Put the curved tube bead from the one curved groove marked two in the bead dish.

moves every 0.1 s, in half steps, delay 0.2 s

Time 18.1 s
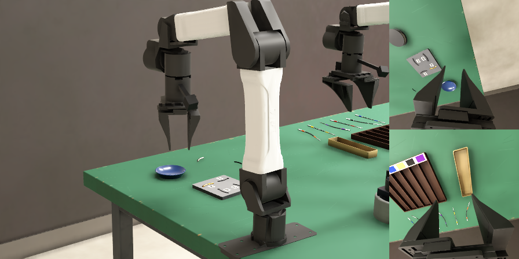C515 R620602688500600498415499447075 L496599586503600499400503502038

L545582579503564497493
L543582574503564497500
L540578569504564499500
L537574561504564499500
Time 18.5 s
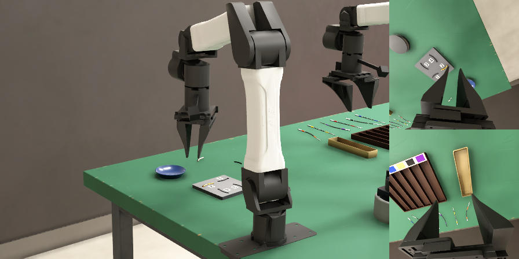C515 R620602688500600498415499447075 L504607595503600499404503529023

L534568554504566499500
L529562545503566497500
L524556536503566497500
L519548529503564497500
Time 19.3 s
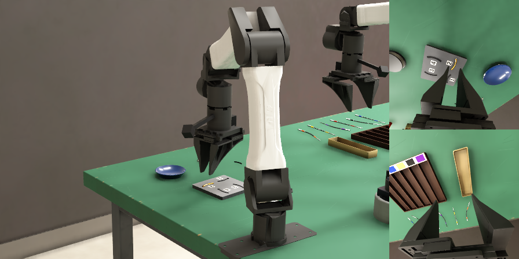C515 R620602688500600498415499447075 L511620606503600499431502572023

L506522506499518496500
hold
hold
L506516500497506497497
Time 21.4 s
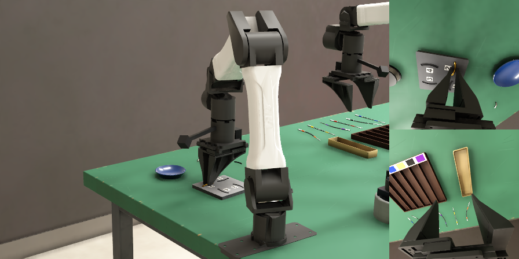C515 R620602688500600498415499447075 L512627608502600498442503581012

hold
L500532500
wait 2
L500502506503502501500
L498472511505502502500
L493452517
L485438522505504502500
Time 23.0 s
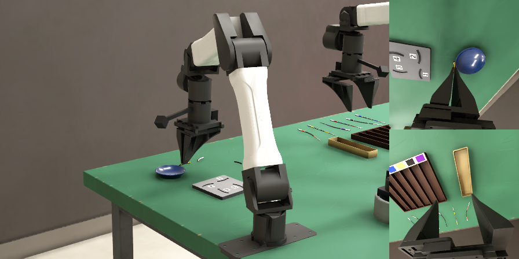C515 R620602688500600498415499447075 L496620625501600501440499580004

L480522520
hold
L497512503
hold
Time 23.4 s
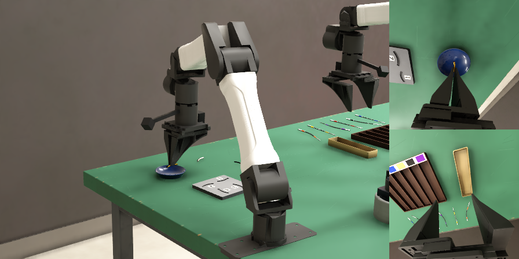C515 R620602688500600498415499447075 L489623631501600500441501581004

L498510501499502496500
L498520501
L498532501
L499542498
L499550498
L501552496
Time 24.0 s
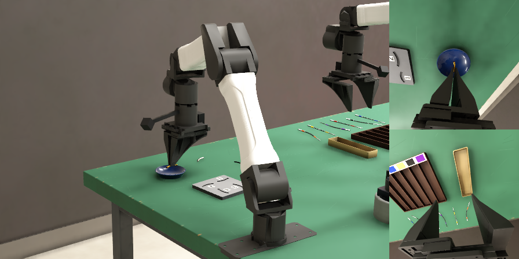C515 R620602688500600498415499447075 L489624631502600499442502581004

L501548497499502496510
hold
hold
hold
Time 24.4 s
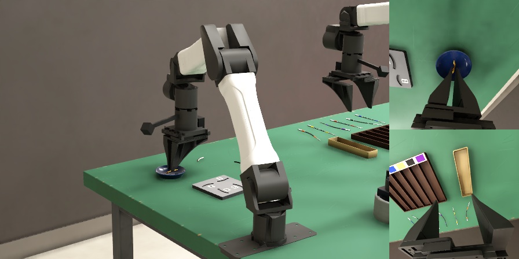C515 R620602688500600498415499447075 L489627631501600499442502581014

hold
hold
hold
L498496501500502500500
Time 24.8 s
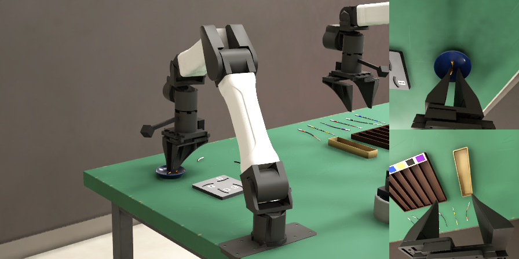C515 R620602688500600498415499447075 L489628631501600500442500582014

L496470506505502502500
L496448506
L498428505505502502521
L502402499
L506382492508502504527
L513372478
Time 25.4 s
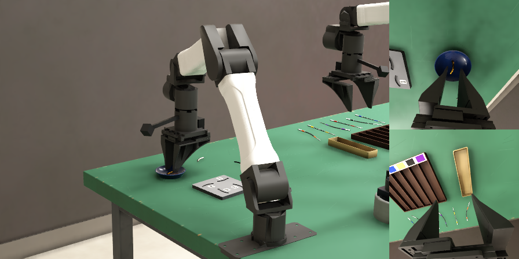C515 R620602688500600498415499447075 L489626631501600500442500581035

L520372467505502502521
L523390462503502501500
L523416462500500500500
L519442470497500499500
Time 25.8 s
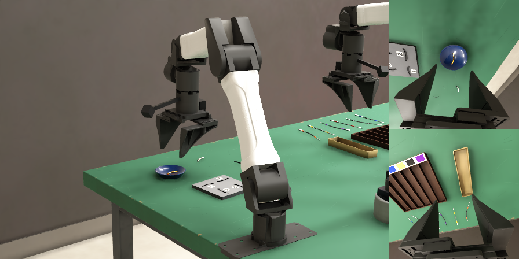C515 R620602688500600498415499447075 L490613630500600503442498582075

hold
hold
hold
hold
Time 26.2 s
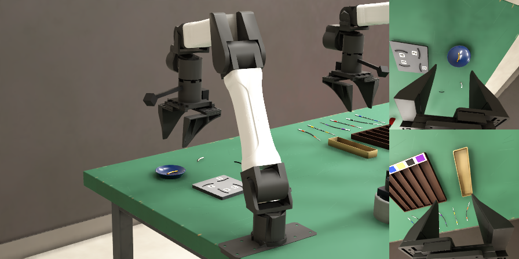C515 R620602688500600498415499447075 L492607626501600500443500582075

hold
hold
hold
hold
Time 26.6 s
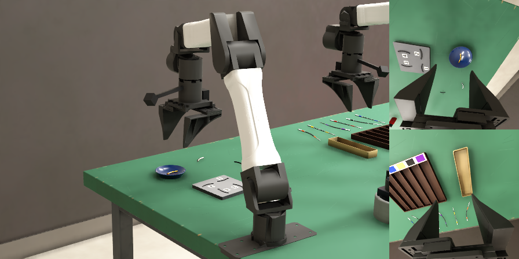C515 R620602688500600498415499447075 L492607625501600499442501582075

hold
hold
hold
hold
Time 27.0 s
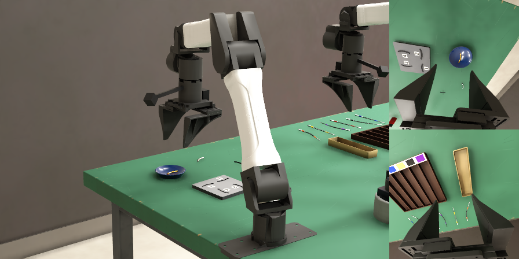C515 R620602688500600498415499447075 L492607625501600499442501582075

hold
hold
hold
hold
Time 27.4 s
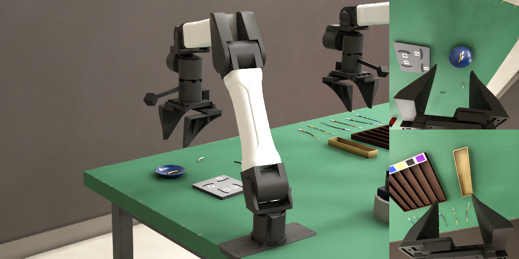C515 R620602688500600498415499447075 L492607625501600499442501582075

done
